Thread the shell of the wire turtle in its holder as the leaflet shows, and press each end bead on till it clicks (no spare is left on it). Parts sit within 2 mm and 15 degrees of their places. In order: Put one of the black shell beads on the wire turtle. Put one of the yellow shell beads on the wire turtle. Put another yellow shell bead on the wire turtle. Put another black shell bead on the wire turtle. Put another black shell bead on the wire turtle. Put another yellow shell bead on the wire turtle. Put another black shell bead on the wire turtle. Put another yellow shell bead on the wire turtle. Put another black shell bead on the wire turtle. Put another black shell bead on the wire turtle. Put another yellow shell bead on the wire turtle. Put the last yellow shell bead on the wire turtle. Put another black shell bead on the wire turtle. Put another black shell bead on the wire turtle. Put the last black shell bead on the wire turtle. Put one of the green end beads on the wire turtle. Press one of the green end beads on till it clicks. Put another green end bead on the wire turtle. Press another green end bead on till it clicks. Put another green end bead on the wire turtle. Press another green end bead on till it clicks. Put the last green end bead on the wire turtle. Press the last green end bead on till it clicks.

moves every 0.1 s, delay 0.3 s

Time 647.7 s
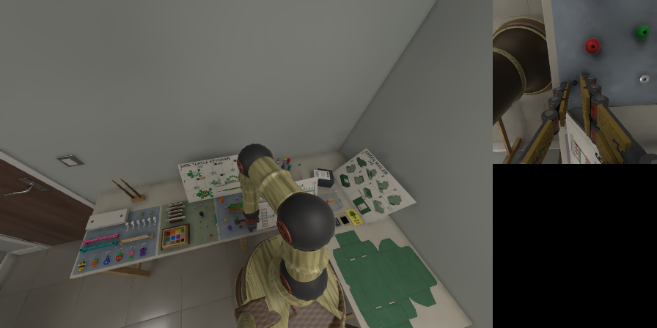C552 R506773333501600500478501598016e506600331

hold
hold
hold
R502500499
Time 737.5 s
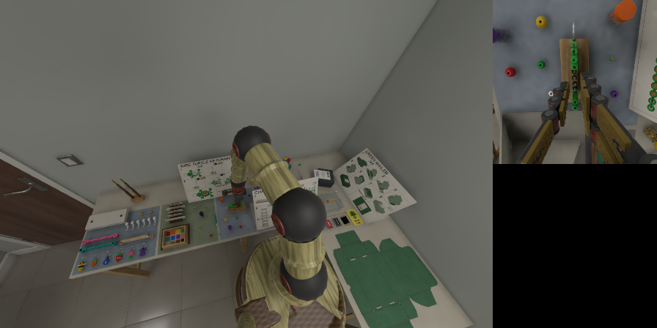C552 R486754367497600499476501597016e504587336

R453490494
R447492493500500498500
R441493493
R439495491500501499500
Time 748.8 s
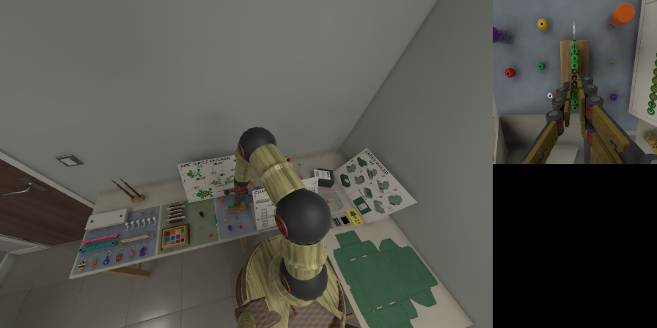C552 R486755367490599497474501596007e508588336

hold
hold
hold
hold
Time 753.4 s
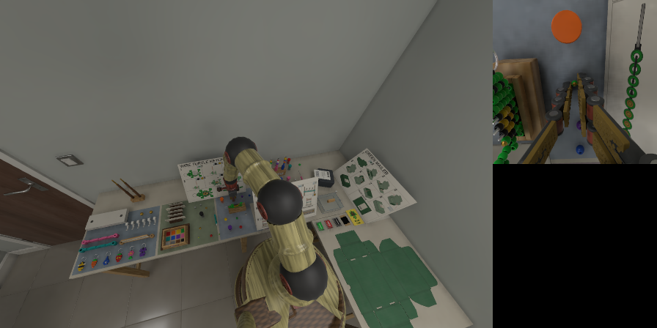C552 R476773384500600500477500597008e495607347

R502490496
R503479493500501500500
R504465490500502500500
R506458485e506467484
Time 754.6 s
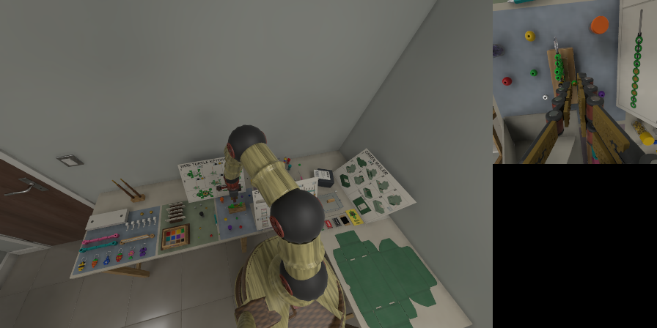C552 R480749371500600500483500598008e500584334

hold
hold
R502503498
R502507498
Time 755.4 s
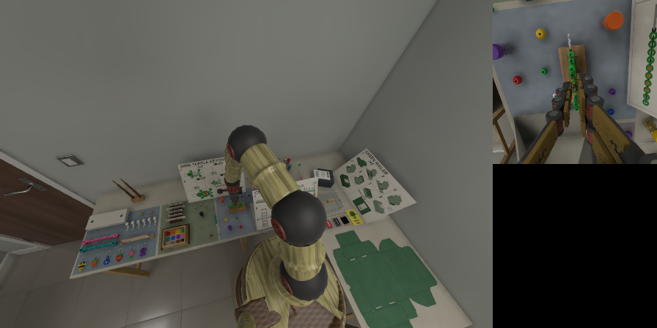C552 R482751367501600499484501599008e500584333

R502505499
hold
hold
hold
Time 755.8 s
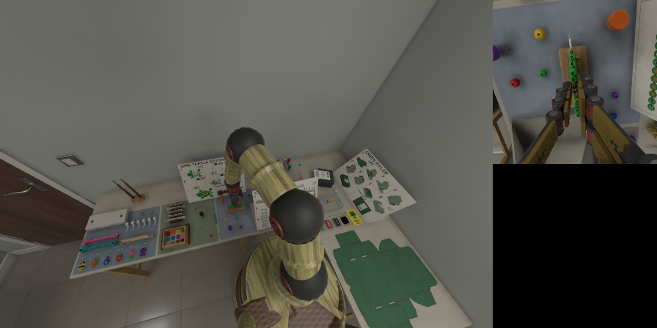C552 R481755366501600499484501599008e499587335

hold
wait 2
R501499499500500500507
hold
hold
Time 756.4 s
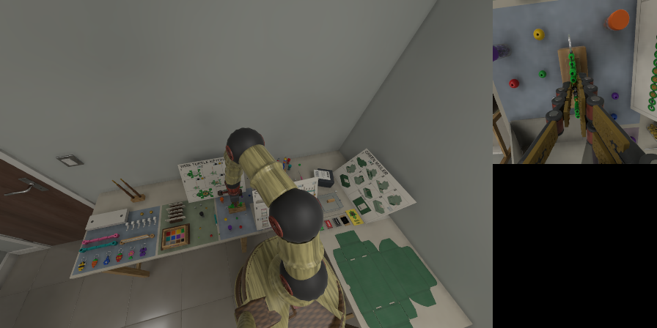C552 R481755367501600500484500599008e499587335

hold
hold
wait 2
R501498499
hold
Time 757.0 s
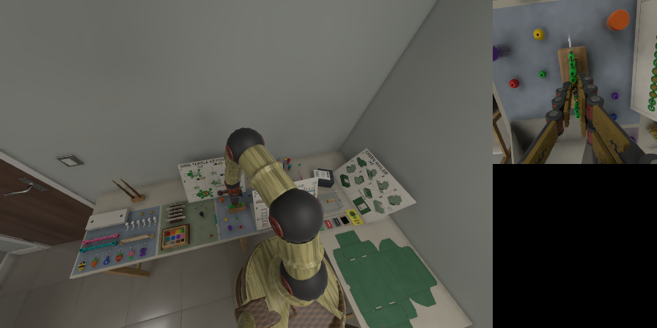C552 R481755366501600500484500599009e499587335

R502497499500501500500
R502497499500502500500
R501497499500502500500
hold
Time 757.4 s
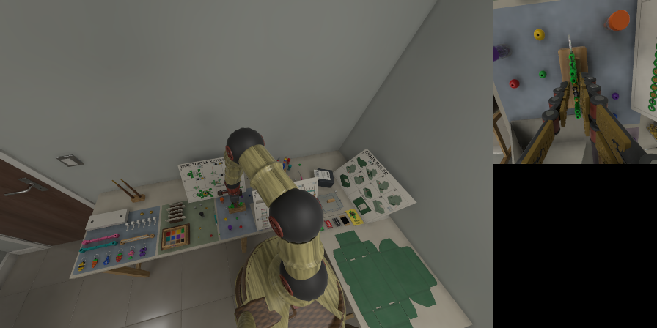C552 R481755366501600500484500599015e499587335

R501498500
hold
hold
hold
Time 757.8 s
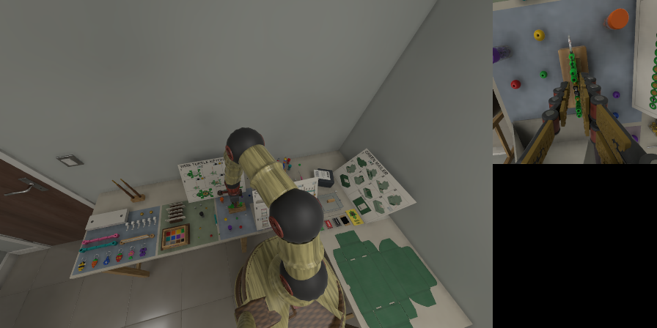C552 R481754366501600499486501599015e499587334

R501498499500500500485
hold
hold
hold
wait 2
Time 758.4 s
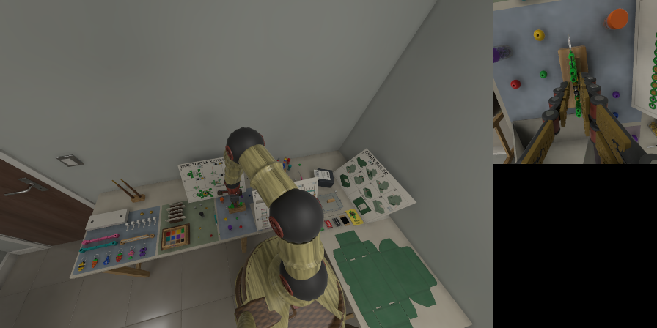C552 R481754366501600499486501599014e499587334

hold
hold
hold
R502501498
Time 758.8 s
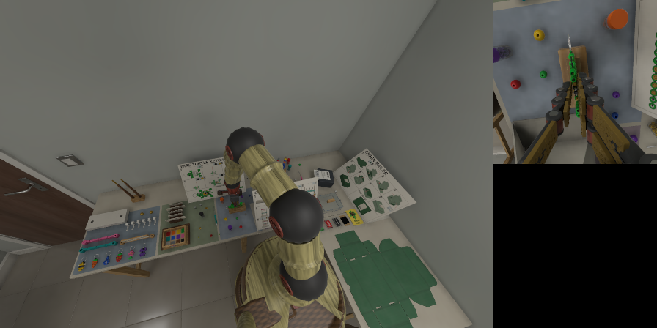C552 R481754366501600499486501599008e499587334

R502505498
R503507497
R503509496500500500500
hold
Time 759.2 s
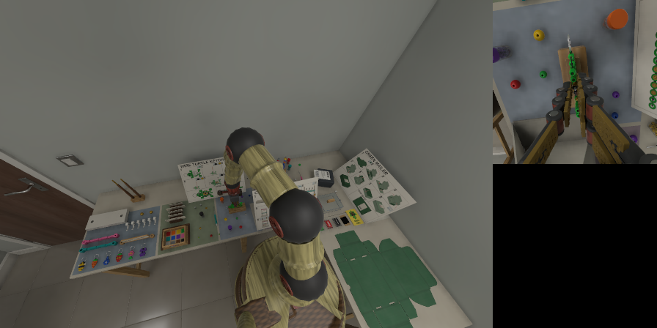C552 R481754366501600500486500599007e499587334

hold
hold
hold
hold
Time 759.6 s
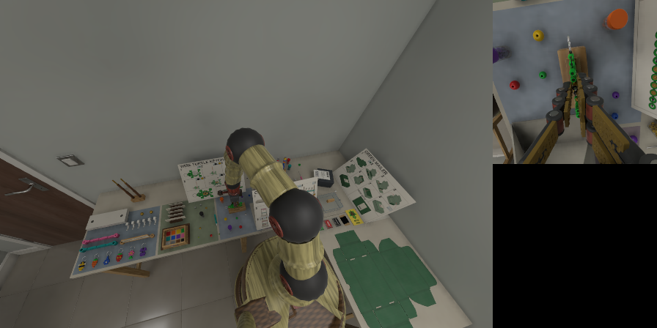C552 R481755367500600501486499599007e498587336

R504510495
R504511495
hold
R504511495
hold
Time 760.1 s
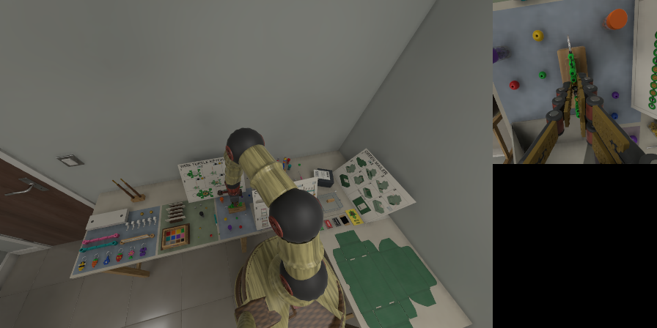C552 R481755367500600500486500599007e498587336

hold
hold
R502505497
R501499499
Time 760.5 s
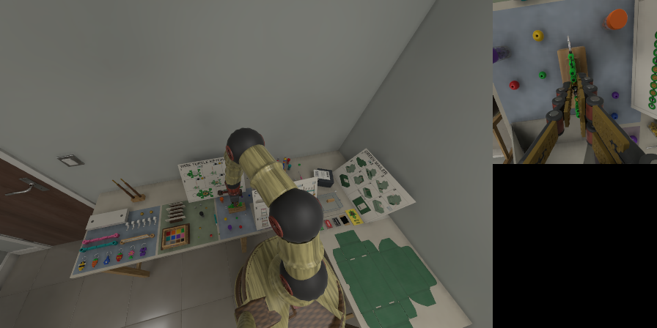C552 R481755368500600501486499599007e498587336

R501496499
R501494499
R502494498
hold
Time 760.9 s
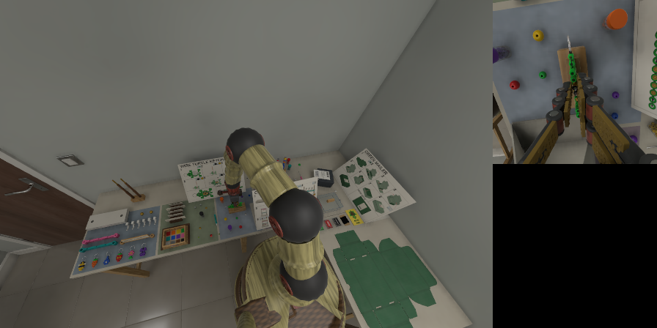C552 R481754367501600500486500599007e498587335

hold
hold
hold
hold
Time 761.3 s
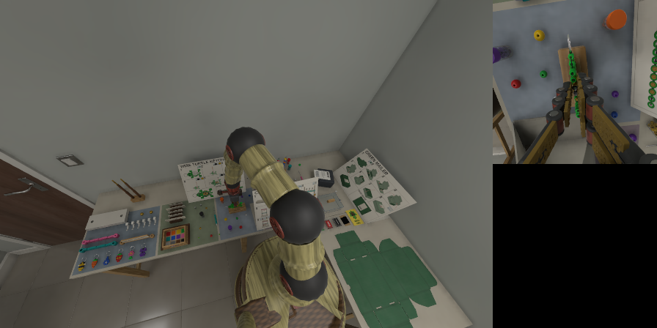C552 R481753366501600500486500599007e499586334

hold
R501501499
R501503499500500500510
R501503499500500500509
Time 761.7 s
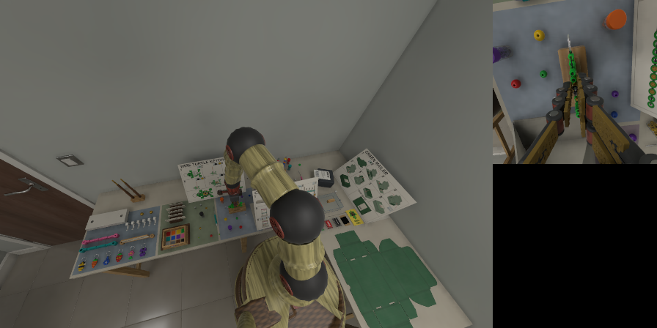C552 R481753366501600500486500599007e499586334

hold
R502499499
hold
hold
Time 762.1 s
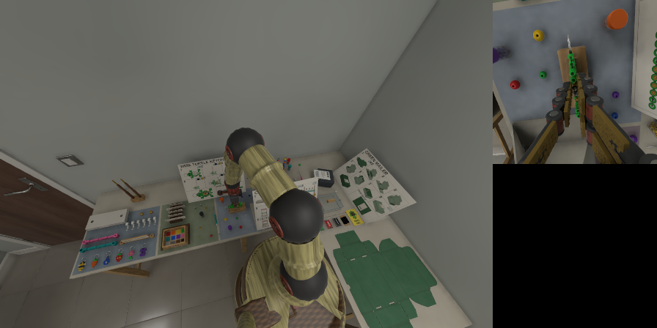C552 R481755366501600500486500599007e499587334

R501497499
R501488499
R500480497
R492478486
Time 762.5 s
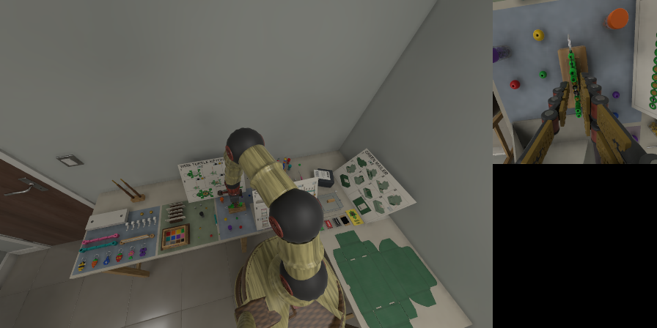C552 R481755366501600500486500599016e499587334

R485484470500498500500
R477492458500497500500
R474499451500497500500
R472507446499497500500
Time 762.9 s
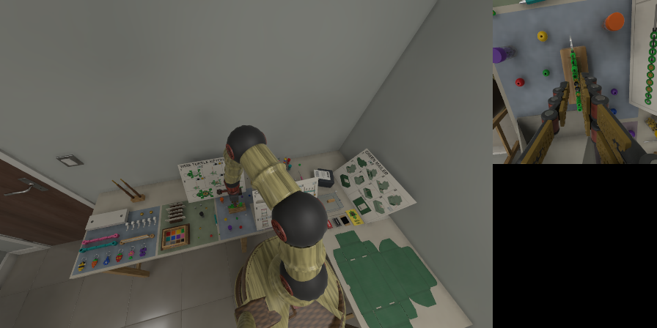C552 R480749364501600500486500599016e499582331

R470513445499496501500
R474522448499497501500
R478528457499497501500
R484533469
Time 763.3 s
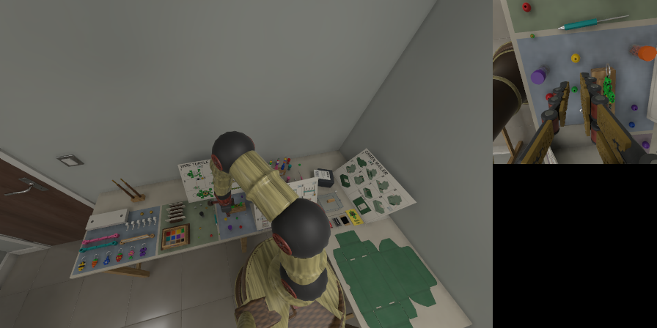C552 R470748346501600501482499598016e490579321

R490535479
R495529489500500501500
R499520495
R501509499
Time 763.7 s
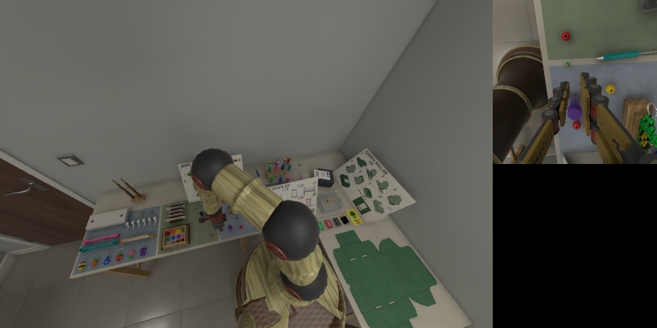C552 R460759329501600500478500597016e478588314

hold
hold
hold
R500506499
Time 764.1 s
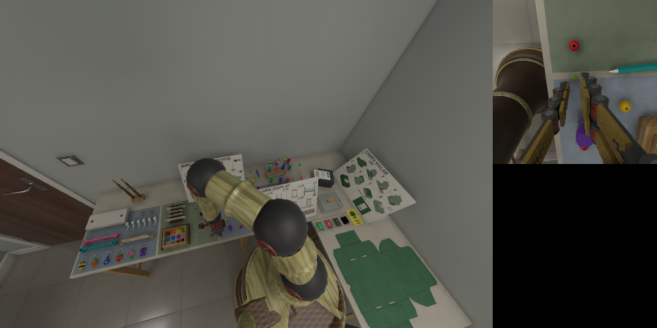C552 R459769325501600500478501597016e473596314

R500512498
R501513498
R500508499
hold
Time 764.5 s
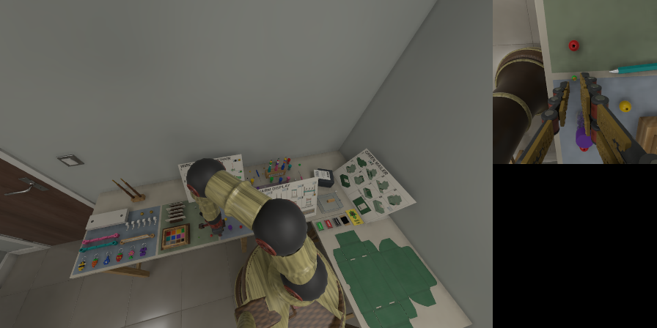C552 R459769326501600500478500597016e473597315

R501501499500500500492
hold
hold
hold
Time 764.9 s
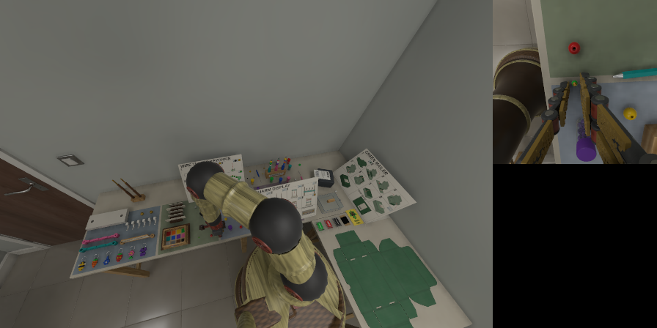C552 R458773325501600500478500598016e471601315

R502500498500499500495
hold
hold
hold
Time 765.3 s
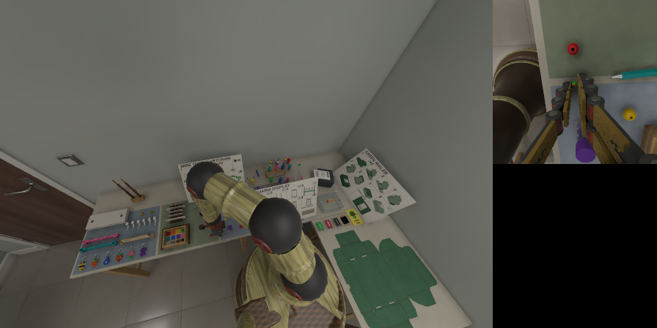C552 R458774326501600500478500598009e471601315

R503488500
R504475502
R507460509
R512454515
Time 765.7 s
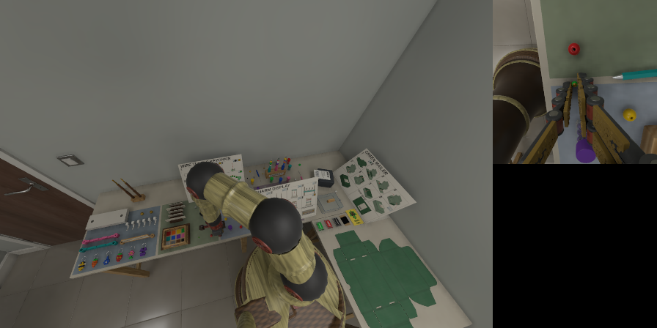C552 R458774325500600500477500597008e471601315

R519454529500499500500
R527460539
R532471549499499499500
R534481552499499499500
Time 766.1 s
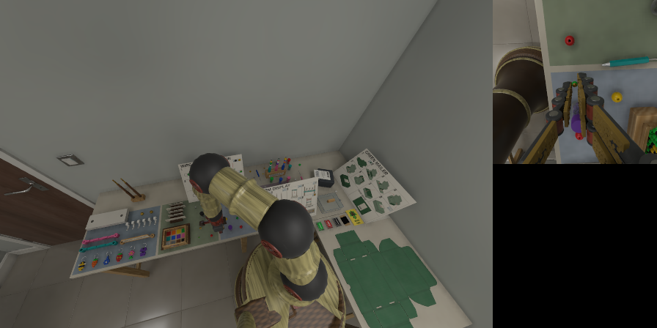C552 R461760329500600500477500597008e478589314

R534490551500498499500
R532495547
R528499541
R524501535501499499500
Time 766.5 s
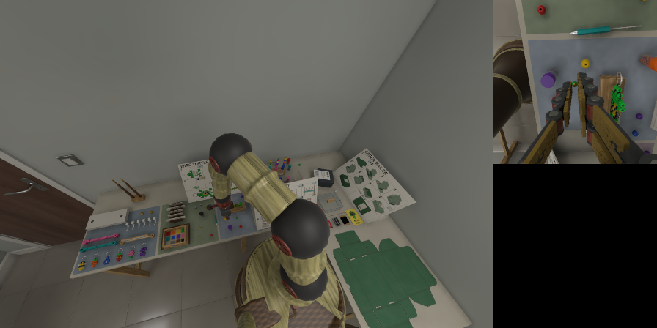C552 R472748347500600499476501597008e492579322

R519503525
R513502517
R507500509
hold
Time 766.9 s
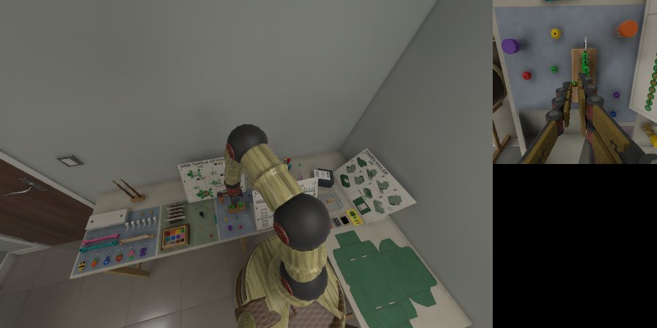C552 R483748363500600499474501597008e501581331

hold
hold
R501504500
R501508500
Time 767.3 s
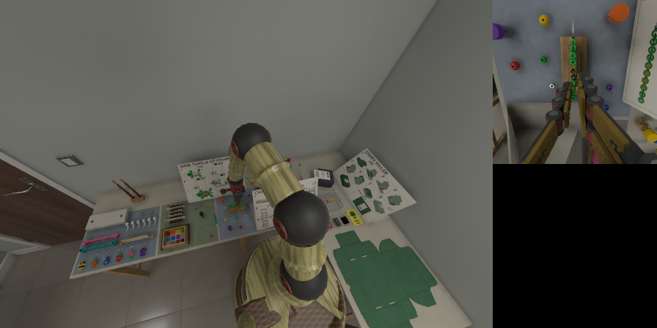C552 R486749368501600499474501596008e503582333

R501509498
R501508497
R502512497
R502512498
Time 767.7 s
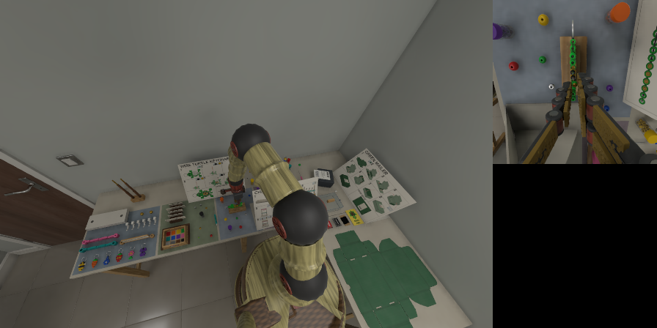C552 R486751368501600500474501596008e502584335

R501505500
hold
R502500498
hold
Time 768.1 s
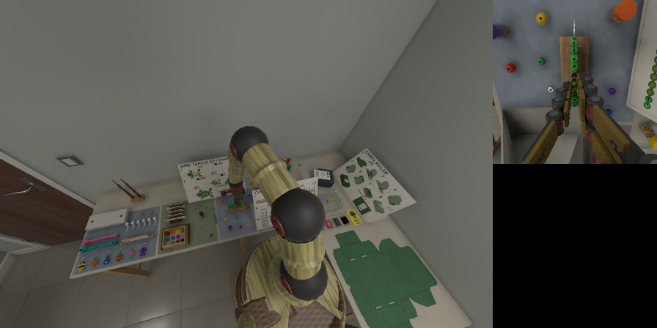C552 R486755368501600500474501596008e502587336

hold
hold
hold
R502499499500500500507
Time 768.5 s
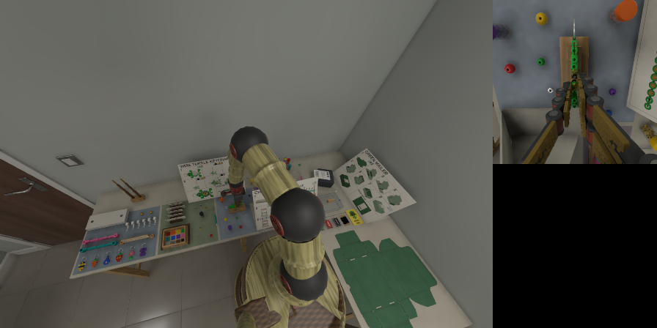C552 R486755368501600500474500596008e501587336

hold
hold
R501499499
hold
hold
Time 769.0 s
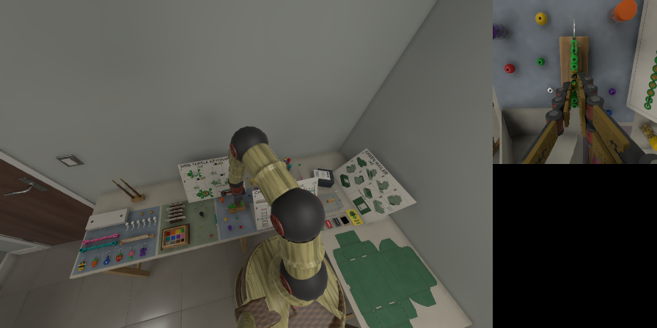C552 R486755368501600500474500596008e502587336

hold
R502497499
R502496499500499500500
hold
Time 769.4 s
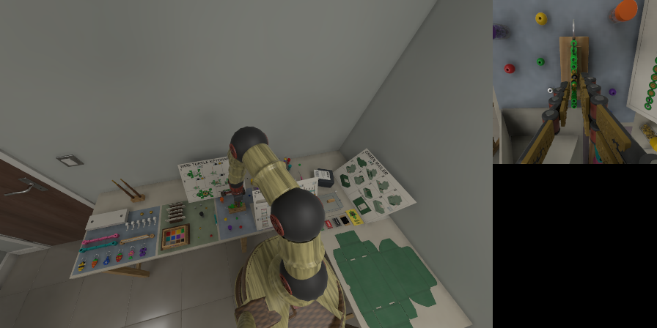C552 R486755368501600500474500596015e502587336

hold
hold
R501498500500500501485
hold
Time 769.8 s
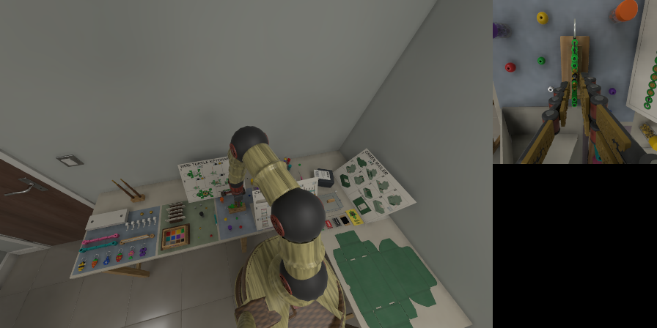C552 R486754368501600500473501596015e502587336

hold
hold
hold
hold
hold
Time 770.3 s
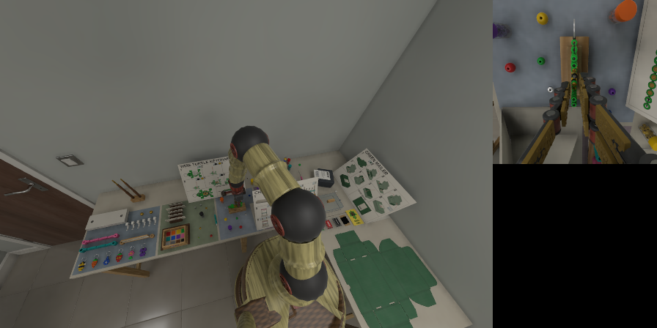C552 R486754368500600500473500596011e502586336

hold
R501499499
R502502498
R502505498
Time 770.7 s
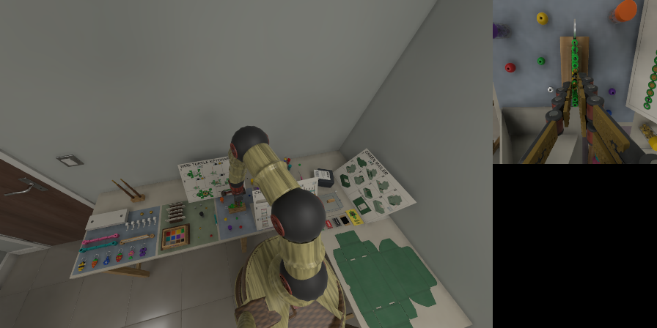C552 R486754368500600500473500596008e502586336

R503507497
R503509496
hold
hold
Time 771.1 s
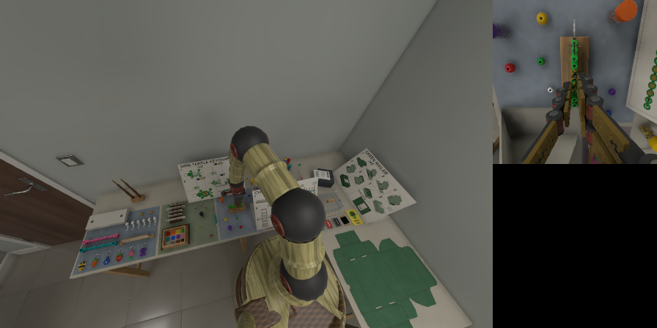C552 R486755368500600500473500596007e502587336

hold
hold
R502503498
R501499500
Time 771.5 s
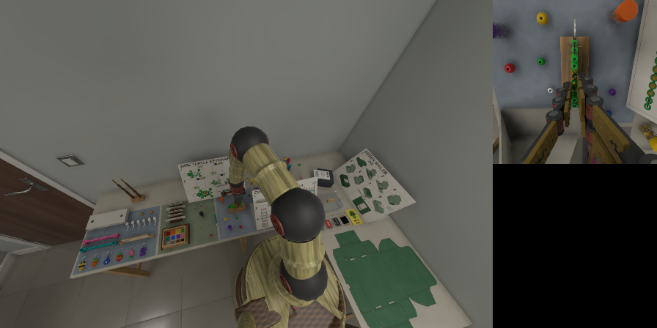C552 R485755368500600500473500596007e502587337

R501496500
R501494500
R502494499
hold
hold
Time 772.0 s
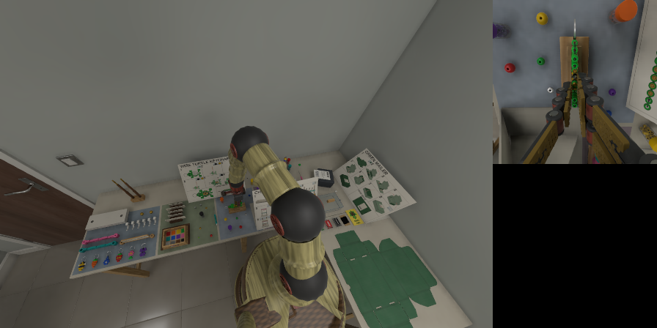C552 R486755368501600499473501596007e502587336

hold
R501501499
R501503499500500500510
R501503499500500500509
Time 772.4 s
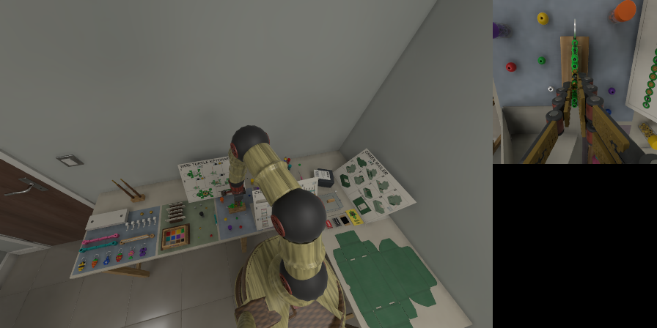C552 R486754368500600500473500596007e502586336

hold
hold
hold
hold
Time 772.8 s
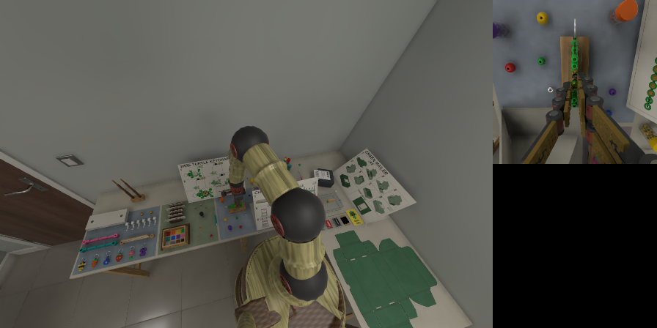C552 R486755368500600500473501596007e502587336

R501497500
R501488500
R499479498
R487477488
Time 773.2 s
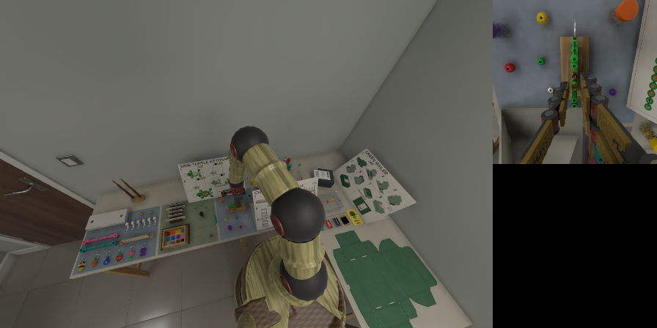C552 R486755368500600500473501596017e502587336

R474483477500501500500
R462488469
R457492465500501500500
R452494461
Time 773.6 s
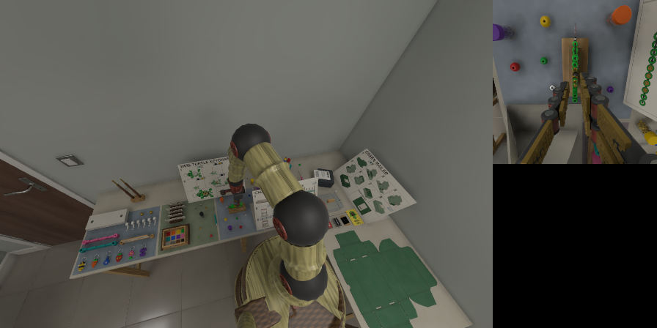C552 R484749366500600500473500596017e502582332

R449497458499501500500
R448501456
R447505456499502501500
R448511456
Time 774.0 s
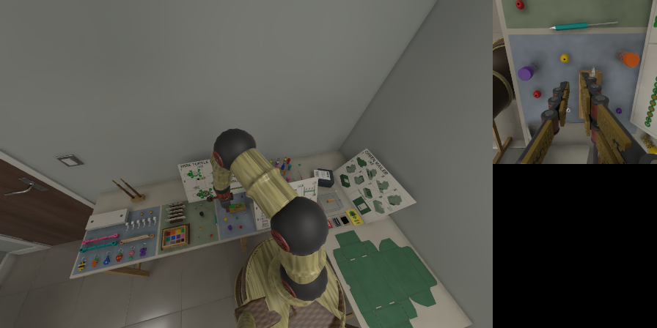C552 R467746353501600501474500597017e491579323

R449516458
R455523462499501501500
R462528468
R473534477
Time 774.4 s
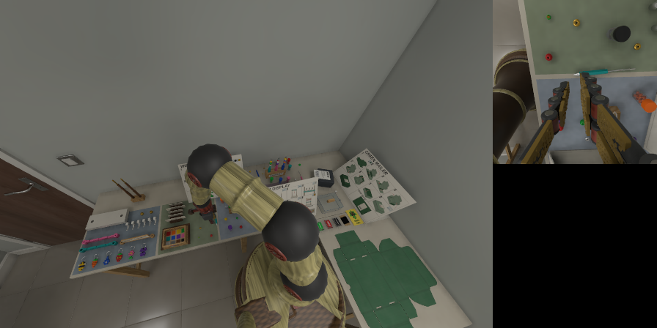C552 R446748336502600500476500597017e477582311

R483535484
R492529492500501502500
R498520496
R501509499
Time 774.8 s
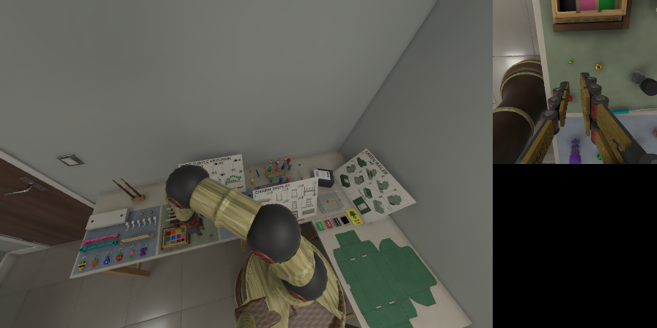C552 R430759323502600500477500597017e464593304

hold
hold
R501499500500500500500
hold
